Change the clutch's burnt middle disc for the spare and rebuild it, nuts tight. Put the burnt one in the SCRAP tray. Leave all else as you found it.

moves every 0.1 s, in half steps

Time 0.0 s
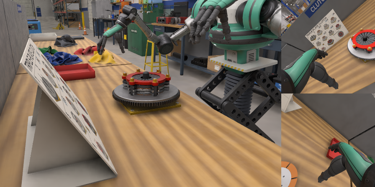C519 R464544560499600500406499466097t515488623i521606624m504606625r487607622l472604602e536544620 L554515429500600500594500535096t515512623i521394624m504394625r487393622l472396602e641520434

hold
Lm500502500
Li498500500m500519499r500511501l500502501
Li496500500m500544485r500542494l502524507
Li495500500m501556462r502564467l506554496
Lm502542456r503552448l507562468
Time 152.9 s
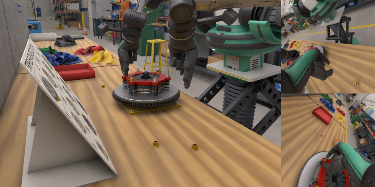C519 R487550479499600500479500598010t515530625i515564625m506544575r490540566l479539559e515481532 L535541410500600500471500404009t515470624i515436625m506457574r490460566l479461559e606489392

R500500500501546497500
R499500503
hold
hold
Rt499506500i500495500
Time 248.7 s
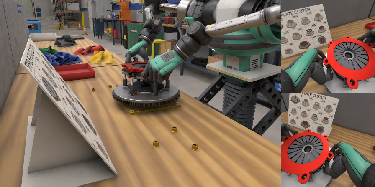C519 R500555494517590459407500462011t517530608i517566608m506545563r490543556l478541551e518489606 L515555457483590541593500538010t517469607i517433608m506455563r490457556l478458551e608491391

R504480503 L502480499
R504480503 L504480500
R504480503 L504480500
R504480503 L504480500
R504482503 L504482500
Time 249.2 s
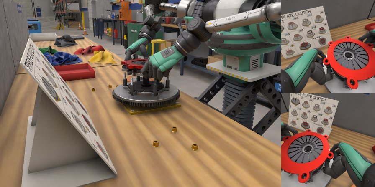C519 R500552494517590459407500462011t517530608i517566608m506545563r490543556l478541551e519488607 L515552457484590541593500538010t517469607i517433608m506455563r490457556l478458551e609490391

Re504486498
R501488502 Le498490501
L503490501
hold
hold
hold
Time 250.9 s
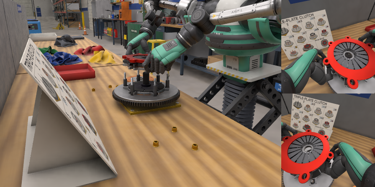C519 R502546490517590459407500462011t517530608i517567608m506545563r490543556l478541551e517483602 L516545452484590541593500538010t517469607i517433608m506455563r490457556l478458551e615489391

R521486422 L521488422
R524490416i505476486e467480406 L524492416
R524490416e474480403 L524492416499500503500
R526490415e479486404 L524490416
R526490415e485490407 L524490416
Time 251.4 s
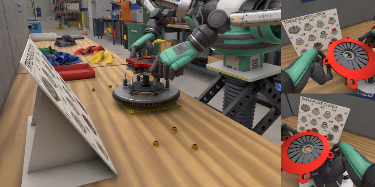C519 R507545467517590460407500462011t517531608i518567608m506545563r490543556l478541551e509479578 L522545430484590541593500538010t517469607i517433608m506455563r490457556l478458551e634496391

R524490416500500500500e493492408 L523490414
R523490414e497498408 L523492414
R523488414e502502408 L523490414498498501500
R524488416e508500411 L524488416
R525490418e513508413 L525492418
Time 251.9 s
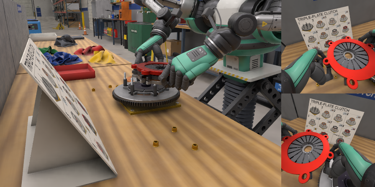C519 R513545444517590460407501462011t517531608i518567608m506545563r490543556l478541551e508479553 L528545406484590541592500538010t517469607i517433608m506455563r490457556l478458551e644502394

R525490418e519508414 L524492416
R523488417e524508416 L523488414
R522494419e528512418 L524494418
R518514433e525524429 L521514431
R514536451e515546448 L516536450
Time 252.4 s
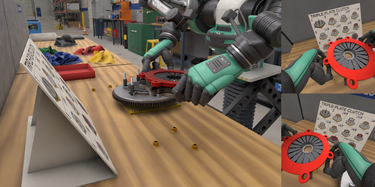C519 R519547421517590460407501462011t517531608i518567608m506545563r490543556l478541551e514483532 L534547384484590541593500538010t517469607i517433608m506455563r490457556l478458551e647503395

R508558477e501572472 L509556475
R501564497e493580492 L503562494
R500564509e494582501 L503562505
R500558509t505527480e497570504 L503554505498498501500
R502550508e501558502 L504548503t506475482i505523487
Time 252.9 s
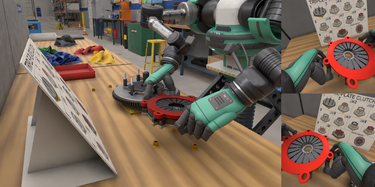C519 R519565418517590460407500462011t517531608i518567608m506545563r490543556l478541551e514503528 L534565381484590542593499537010t517469607i517433608m506455563r490457556l478458551e644503394

R504544507e504554503 L505544502
R501536506e505552502 L503536501
R501532506e506548503 L503530501
R501526506e506540503 L503522501
R503518505e506530503 L503516501498498501500
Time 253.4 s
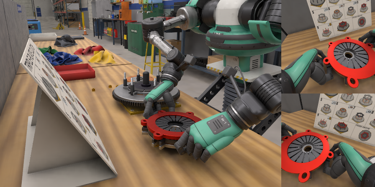C519 R519578418517590460408501462011t518531608i518567609m506545563r490543556l478541551e516517529 L535577381484589542593499537010t518469607i517432608m506455563r490457556l478458551e640502392

R503510505e505522502 L503508501
R504504507e504518503 L504504500
Re503512501 L503500501
L503500501e498506501
Le501506502
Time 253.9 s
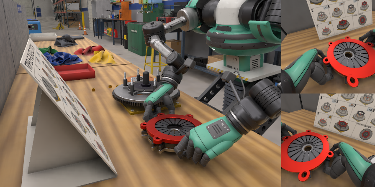C519 R519579418517590459408500462011t519531607i518568609m506545563r490543556l478541551e517521530 L534580381483590541593500537010t519469606i517432608m506455563r490457556l478458551e639502392

Lt503476484i505524486
hold
R504508503t503521488i503479490 L504504503t503481490i504519490
Rt501507496i501492497 Lt501493497i501507498
Rt500499500i501500500 Lt500501500i499500500
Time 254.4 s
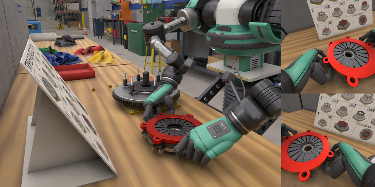C519 R519579418517590459408500462011t518531606i517568609m506545563r490543556l478541551e517521530 L535580381483590541593500538010t519469606i518431609m506455563r490457556l478458551e639502392

R502506504i501501500 L501500502t500502500i499499500
R503502505t500498500i500501500 Lt500502500i499499500
Rt500498500i500501500 L503498501t500503501i500499500
R501496502t499493500i499504499m500499502r500499501l500499501 L503494501t499507500i499496499m500500502r500501501l500501501
R502482504t497488501i498509499m500499505r500500503 L502482499t497511501i499491499m500501506r500501502l500500503
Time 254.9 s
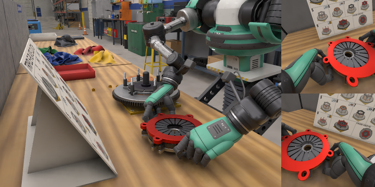C519 R519580418517590459407500462017t519527606i518572609m506545563r490543556l478541551e517521530 L535580381483590541593500538017t519473607i517428609m506455563r490457556l478458551e639502392

R498460505i498510498m500500506r500499505l500499504 L503466496t497509500m500502507r500502506l500501504
R496436509i499504499m500500506r500497505 L503444494i499497500m500501507r500501504l501502506
R495418512i500499500m500500506r500498505l501499506e482458512 L503428494i500502500m500500506r500503504
R494400515t500499499i500497500m500499505r500499504e479444516 L504412491r500501505l500501502
R494394517l501499504 L505402488l500500502
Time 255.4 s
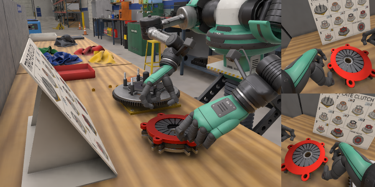C519 R519562421516590459407500462030t516517607i516578608m506544573r490540563l478539557e513513533 L536564379483590540592500538027t516482607i516423608m506457573r490461563l478460558e645503394

R493396529500494500500r500500502 L504398486500502500500m500500501
R489412547500488500500r500500502 L503408489
R482446574500480500500e469474585 L500458496r500500501l501501501
R479478598502474499500e471488612 L497516504
R478496608502468499500e478498626 L498550505
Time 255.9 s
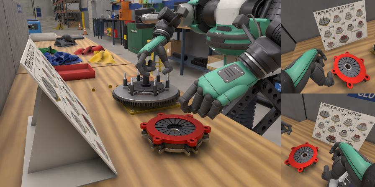C519 R515544436521590462413499451029t516517607i516577607m506544574r490540566l479539559e506504551 L536550377483590540593500538027t516482607i516424608m506457574r490460566l479461560e647503394

R479500610499468498500e490502631 L499560503
R481502606499468498500e502500627 L500556500
R483502601500470500500 L503548501
R483500589500472500500 L503536501
R484502579501476497500 L502526499
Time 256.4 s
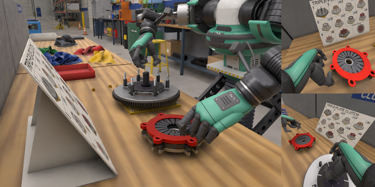C519 R510544463530590469430499429029t516517607i516577607m506544574r490540566l479539559e507505582 L536563378483590541593500537027t516482607i516424608m506457574r490460566l479461560e645503394

R487506567501480497500 L499514498
R489510554500484500500 L500506500
R493518533500490500500
R498522517
R498516505502498499500
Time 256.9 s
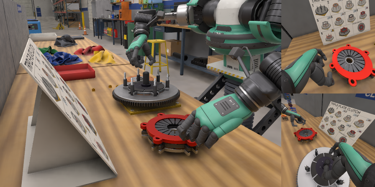C519 R508547476534590473438500421029t516517607i516577607m506544574r490540566l479539559e511506594 L536565378483590541593500538027t516482607i516424608m506457574r490460566l479461560e645503394

hold
R500500500
L500498500
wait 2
R497500499 L497500499
hold
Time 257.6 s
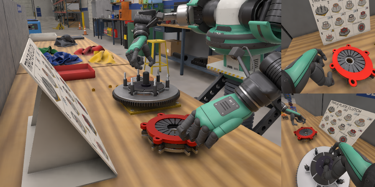C519 R508548476535590473439500421029t516517607i516577607m506544574r490540566l479539559e511506594 L536565377483590541593500538027t516482607i516424608m506457574r490460566l479461560e644502394

R497500499 L497500499
hold
hold
hold
R501520502
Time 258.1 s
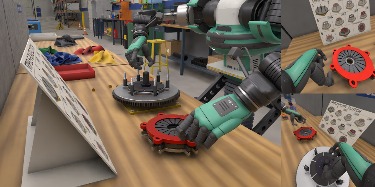C519 R508548476535590473439500421029t516517607i516577607m506544574r490540566l479539559e511506594 L536565377483590541593500538027t516482607i516424608m506457574r490460566l479461560e644502393

R500540504e502508504
R498550505
R499548503
R500548500
R500544500
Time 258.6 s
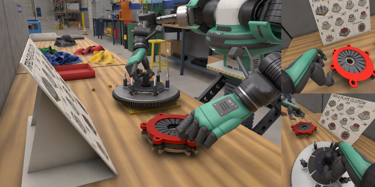C519 R507561476535590473439500421029t516517607i516577607m506544574r490540566l479539559e511510594 L536565377483590541593500538027t516482607i516424608m506457574r490460566l479461560e644503393

R500536500
R501524502
R501512502
hold
hold
hold
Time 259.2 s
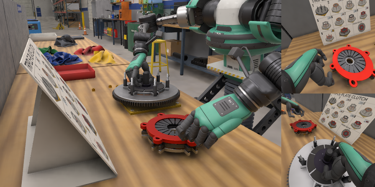C519 R507565476535590473439500421029t516517606i516577607m506544574r490540566l479539559e511513593 L536565377483590541593500538027t516482607i516424608m506457574r490460566l479461560e644502393

R502506499t500505500i500495501
R504506498
hold
Rt500503500i501495500
hold
Ri500501500
Ri500497499r500500499
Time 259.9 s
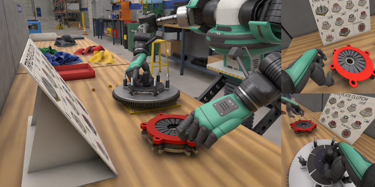C519 R508565476535590473439500421021t518522606i517572607m506544574r490540566l479539559e511513593 L536565377483590541593500538027t516482607i516424608m506457574r490460566l479461560e644502393

Rt499505499i501492498m500500497r500500497l500500498
Rt500509498i502488496l501500497
Rm500500497r500500497
Rt500511497i502488496m500500497r500500497l501501497
Rm500500497r500500497
Rm500500497r500500497l500500498
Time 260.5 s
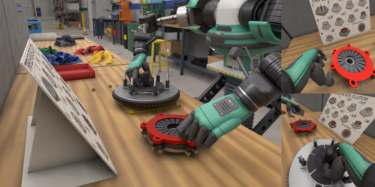C519 R508565476535590473439500421020t518523606i517571607m506544569r490540561l479540555e511513593 L536565377483590541593500538027t516482607i516424608m506457574r490460566l479461560e644502393

Rm500500497r500500497l500500498
hold
R503500501m500500497r500501497l500501498
R503494501
R502486499
R502476499m500501498r499501499l500501499
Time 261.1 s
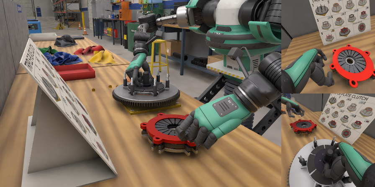C519 R508565476535590474439501421020t517523606i517571608m506544564r491541557l479540552e511513593 L536565377483590541593500538027t516482607i516424608m506457574r490460566l479461560e644503393

R503466501
R503462501
R502458499i502487495r500501499l500501499e497480499
R500456500e498478501
R501460502e499482503
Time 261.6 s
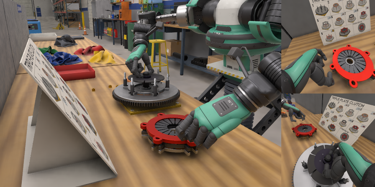C519 R508555476535590473439500421020t516523607i517570608m506545563r490542556l478542551e511509594 L536565377483590541593500538027t516482607i516424608m506457574r490460566l479461560e644502393

R501464502e499486503
R503470501e498488501
R502470499
hold
R498492501
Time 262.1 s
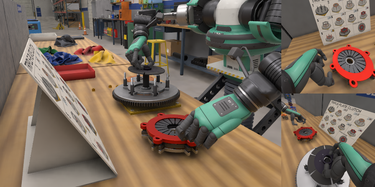C519 R508548476535590473439500421020t517523607i517570608m506545563r490543556l478542551e511506594 L536565377483590541593500538027t516482607i516424608m506457574r490460566l479461560e644503393

hold
hold
R495484507500502500500
R488472516500506500500
R469474535500514500500
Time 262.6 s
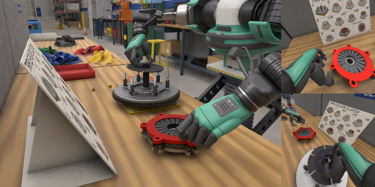C519 R506546477534590473437500422020t517523607i517570608m506545563r490543556l478542551e511505595 L536565377483590541593500538027t516482607i516424608m506457574r490460566l479461560e644503393

R450488555500522500500
R437494569500528500500
R434498575500530500500
R434498575500530500500
R433498573500530500500e534490545
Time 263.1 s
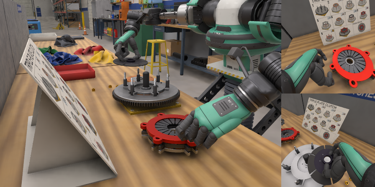C519 R490544494527590465420500440020t517523607i517570608m506545563r490543556l478542551e519504609 L536565377483590541593500538027t516482607i516424608m506457574r490460566l479461560e644503393

R433498573501530502500e532490537
R431498574501532502500e531492535
R434500575502532499500
R431498574500530500500
R433496573500530500500
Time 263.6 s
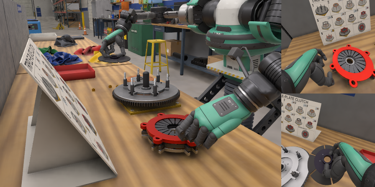C519 R471544513516590459406500465020t517523607i517570608m506545563r490543556l478542551e527502618 L536565377483590541593500538027t516482607i516424608m506457574r490460566l479461560e644503393

R434498575500530500500
R435498572500530500500
R433496573501530502500
R433496573503532501500
R433498573502532499500
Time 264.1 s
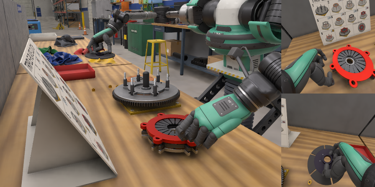C519 R453544533504590456400500492020t517523607i517570608m506545563r490543556l478542551e531502622 L536565377483590541593500538027t516482607i516424608m506457574r490460566l479461560e644503393

R435498572500530500500
R435498572501530502500
R433498573501532502500e496494497
R432498572501532502500
R434496571500530500500
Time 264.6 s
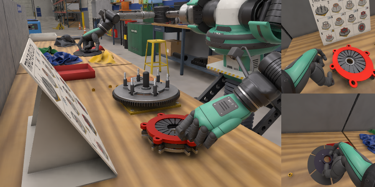C519 R434544552491590457402500521020t517523607i517570608m506545563r490543556l478542551e530501621 L536565377483590541593500538027t516482607i516424608m506457574r490460566l479461560e644503393

R435498572500530500500
R434498571501532502500
R434498571501532502500
R434496571501530502500
R436500570502530499500
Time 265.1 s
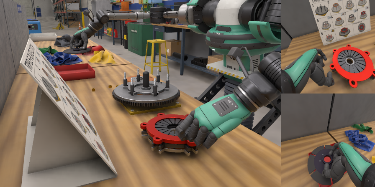C519 R415544572480590461412500547020t517523607i517570608m506545563r490543556l478542551e525502616 L536565377483590541593500538027t516482607i516424608m506457574r490460566l479461560e644503393

R441518562502528499500t502511496i502488495e469502465
R453538551501524502500e474506469
R472554532e484514479
R491566512501506502500e491518487
R500562500
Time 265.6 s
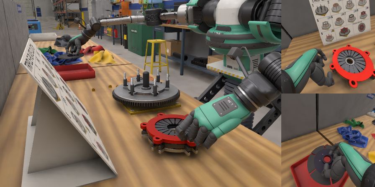C519 R405556583474590465421501561020t518523607i517570608m506545563r490543556l478542551e519505609 L536565377483590541593500538027t516482607i516424608m506457574r490460566l479461560e644502393

R504552498
R502540499
R502526499
R502512499
hold
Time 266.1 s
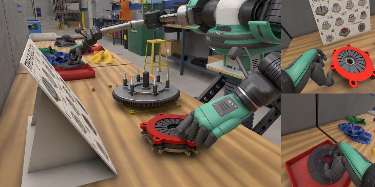C519 R405566582473590465421500561020t518523607i517570608m506545563r490543556l478542551e519508608 L536565377483590541593500538027t516482607i516424608m506457574r490460566l479461560e644502393

hold
hold
hold
R503514501
R504532500
R504542498
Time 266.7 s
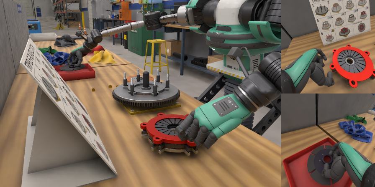C519 R405571582473590465421500561020t518523607i517570608m506545563r490543556l478542551e519510607 L536565377483590541593500538027t516482607i516424608m506457574r490460566l479461560e644502393

R502540499
R502536499
R503530501
R503520501
R503514501
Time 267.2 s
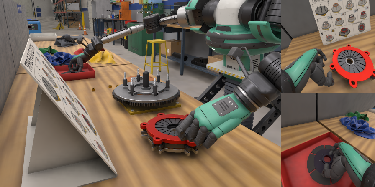C519 R405579582473590465421500561020t518523607i517570608m506545563r490543556l478542551e518513605 L536565377483590541593500538027t516482607i516424608m506457574r490460566l479461560e644502393

R500506500
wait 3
R500504500t500506499i501494498
R500502500t500500501i500499500
Rt500499500i500501500
R500500500t500498500i500502500
R500498500t500497500i500502500
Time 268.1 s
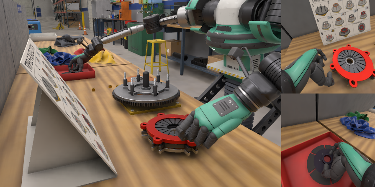C519 R405580582473590465421500561023t518521607i517572608m506545563r490543556l478542551e518514605 L536565377483590541593500538027t516482607i516424608m506457574r490460566l479461560e644502393

R500496500t500497500i500503500
R500482500t498495500i499507500m500499504r500500503l500498503
R500464500t498497500i499505500m500499506r500499504
R502440499500498500500m500500506r500498507l501498506
R511430496500494500500m500500506l500500504e512468525
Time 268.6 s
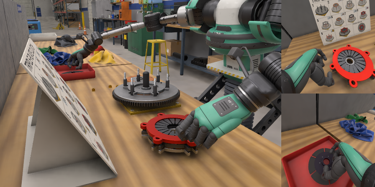C519 R406570582473590465420500561030t516517607i516578608m506544569r490541561l478540555e519511607 L536565377483590541593500538027t516482607i516424608m506457574r490460566l479461560e644502393

R541440487500480500500m500500505r500500504l501500502
R572462474500466500500m500499504r500500502l500500502
R590482469500458500500r500500502
R597494465499454498500m500500501
R598500462499452498500r500500502l500500501
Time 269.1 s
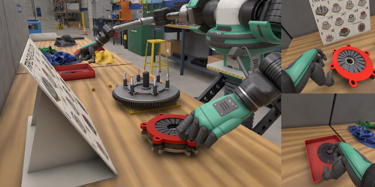C519 R427563575486590459405499532029t516517607i516578608m506543574r490541565l478540558e531505622 L536565377483590541593500538027t516482607i516424608m506457574r490460566l479461560e644502393

R595500461499450498500
R596500463499450498500l501500501
R598500462497452499500
R598500462497452499500
R598500462499452498500l500499501
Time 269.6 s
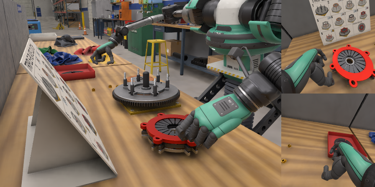C519 R453564565504590457401499489029t516517607i516578608m506544574r490541566l479540559e545501631 L536565377483590541593500538027t516482607i516424608m506457574r490460566l479461560e644502393

R597500460499452498500
R597500460499452498500
R597500460499452498500
R595500461499452498500e524500510
R592500463499454498500e519502505
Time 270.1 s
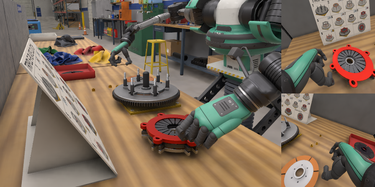C519 R479563555522590463414500448029t516517607i516578608m506544574r490541566l479539560e554498634 L536565377483590541593500538027t516482607i516424608m506457574r490460566l479461560e644502393

R585500464499456498500e515502506
R578500468499462498500
R569500471499466498500
R555506476499472498500
R544508480499478498500
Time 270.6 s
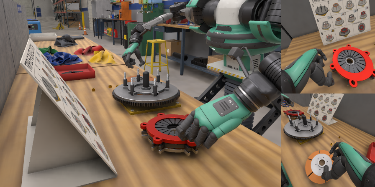C519 R498564548533590471434500425029t516517607i516578608m506544574r490541566l479539560e557498635 L536565377483590541593500538027t516482607i516424608m506457574r490460566l479461560e644502393

R530514488499484498500
R518516495
R508512498500496500500
hold
hold
hold
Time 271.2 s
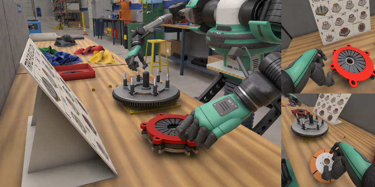C519 R502567547535590473439500421029t516517607i516578608m506544574r490541566l479539560e556499635 L536565377483590541593500538027t516482607i516424608m506457574r490460566l479461560e644502393

R497518495
R495536491
R496544493
R497542499
R500532500
